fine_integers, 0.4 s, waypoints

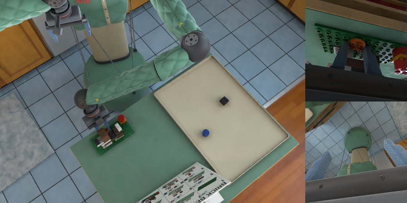R 490 -83 449, 0 0 -100, 0 -100 0, 110. L 730 -75 29, 45 19 -87, -39 92 0, 31. Camera 1204 79 1335, -40 7 -91, 22 97 -3
48977,-8321,44940,-31409,8,-72,11000,73023,-7545,2925,-5249,25843,1302,3062

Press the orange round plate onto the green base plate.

48969,-8379,44938,-31429,9,27,11000,72970,-7555,2657,-5204,25753,1392,2082
